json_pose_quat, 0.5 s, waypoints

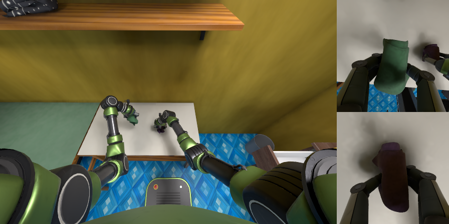R 575 70 29, 14 2 -99, 12 -99 0, 18, tips 0 -17 144, 12 18 146, -12 19 146. L 577 272 202, 21 0 -98, 2 -100 1, 14, tips 0 16 144, 12 -15 146, -12 -16 146. Base. Head 0 54. Camera 107 1 921, 58 0 -81, 0 -100 0
{"right": {"position": [0.575, 0.070, 0.029], "rotation": [0.004, -0.996, -0.061, -0.069], "gripper": 0.018, "thumb": [0.000, -0.017, 0.144], "index": [0.012, 0.018, 0.146], "middle": [-0.012, 0.019, 0.146]}, "left": {"position": [0.577, 0.272, 0.202], "rotation": [0.002, 0.995, 0.010, 0.104], "gripper": 0.014, "thumb": [0.000, 0.016, 0.144], "index": [0.012, -0.015, 0.146], "middle": [-0.012, -0.016, 0.146]}, "base": [0.000, 0.000, 0.000], "head": [-0.001, 0.948]}

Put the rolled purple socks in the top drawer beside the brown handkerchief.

{"right": {"position": [0.575, 0.071, 0.043], "gripper": 0.003, "thumb": [0.000, -0.011, 0.142], "index": [0.012, 0.012, 0.145], "middle": [-0.012, 0.014, 0.145]}, "left": {"gripper": 0.000, "thumb": [0.000, 0.010, 0.142], "index": [0.012, -0.010, 0.144], "middle": [-0.012, -0.011, 0.145]}}
